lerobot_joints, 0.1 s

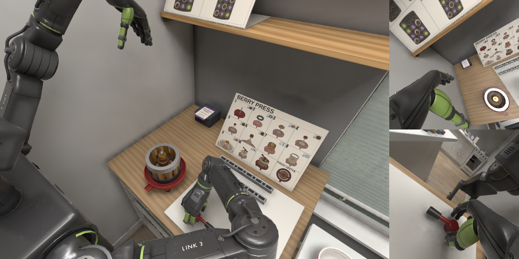R joints 89 45 -111 97 117 -90 -127, 354 -233 900, 0 -1 -100, -99 11 0, 48, tips 15 15 124, 24 78 126, 6 78 126, -10 40 66, -21 39 59. L joints 137 3 -86 29 96 -113 32, 500 92 1439, -22 -3 -97, -97 -9 23, 96, tips 15 12 123, 21 -106 124, 4 -106 125, -13 -107 122, -28 -104 102. Torso joints 458. Base. Camera 107 -417 1651, 58 43 -69, 58 -81 -2
{"right_j1.pos": 88.9, "right_j2.pos": 45.3, "right_j3.pos": -110.9, "right_j4.pos": 97.1, "right_j5.pos": 117.1, "right_j6.pos": -90.0, "right_j7.pos": -126.7, "right_grip.pos": 50, "right_thumb_x.pos": 14.9, "right_thumb_y.pos": 15.2, "right_thumb_z.pos": 124.4, "right_index_x.pos": 23.7, "right_index_y.pos": 78.0, "right_index_z.pos": 125.6, "right_middle_x.pos": 5.9, "right_middle_y.pos": 78.0, "right_middle_z.pos": 125.5, "right_ring_x.pos": -10.1, "right_ring_y.pos": 40.3, "right_ring_z.pos": 65.8, "right_little_x.pos": -21.3, "right_little_y.pos": 39.3, "right_little_z.pos": 59.3, "left_j1.pos": 137.1, "left_j2.pos": 2.8, "left_j3.pos": -86.5, "left_j4.pos": 28.6, "left_j5.pos": 96.0, "left_j6.pos": -112.9, "left_j7.pos": 32.4, "left_grip.pos": 100, "left_thumb_x.pos": 15.1, "left_thumb_y.pos": 12.0, "left_thumb_z.pos": 123.1, "left_index_x.pos": 21.1, "left_index_y.pos": -105.6, "left_index_z.pos": 124.2, "left_middle_x.pos": 4.0, "left_middle_y.pos": -106.2, "left_middle_z.pos": 125.3, "left_ring_x.pos": -12.5, "left_ring_y.pos": -106.9, "left_ring_z.pos": 121.5, "left_little_x.pos": -28.1, "left_little_y.pos": -104.4, "left_little_z.pos": 102.2, "t1.pos": 458.0, "forward.pos": 0.0, "left.pos": 0.0, "turn_left.pos": 0.0}

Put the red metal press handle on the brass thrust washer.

{"right_j1.pos": 88.9, "right_j2.pos": 45.3, "right_j3.pos": -110.9, "right_j4.pos": 97.2, "right_j5.pos": 117.1, "right_j6.pos": -89.9, "right_j7.pos": -126.6, "right_grip.pos": 42, "right_thumb_x.pos": 14.9, "right_thumb_y.pos": 20.2, "right_thumb_z.pos": 124.4, "right_index_x.pos": 23.7, "right_index_y.pos": 72.9, "right_index_z.pos": 125.6, "right_middle_x.pos": 5.9, "right_middle_y.pos": 73.0, "right_middle_z.pos": 125.5, "right_ring_x.pos": -10.2, "right_ring_y.pos": 40.6, "right_ring_z.pos": 65.2, "right_little_x.pos": -21.4, "right_little_y.pos": 39.8, "right_little_z.pos": 58.9, "left_j1.pos": 137.1, "left_j2.pos": 2.8, "left_j3.pos": -86.5, "left_j4.pos": 28.6, "left_j5.pos": 96.0, "left_j6.pos": -112.9, "left_j7.pos": 32.4, "left_grip.pos": 100, "left_thumb_x.pos": 15.0, "left_thumb_y.pos": 12.0, "left_thumb_z.pos": 123.1, "left_index_x.pos": 21.1, "left_index_y.pos": -105.6, "left_index_z.pos": 124.2, "left_middle_x.pos": 4.0, "left_middle_y.pos": -106.2, "left_middle_z.pos": 125.3, "left_ring_x.pos": -12.6, "left_ring_y.pos": -106.9, "left_ring_z.pos": 121.5, "left_little_x.pos": -28.2, "left_little_y.pos": -104.3, "left_little_z.pos": 102.2, "t1.pos": 458.0, "forward.pos": 0.0, "left.pos": 0.0, "turn_left.pos": 0.0}
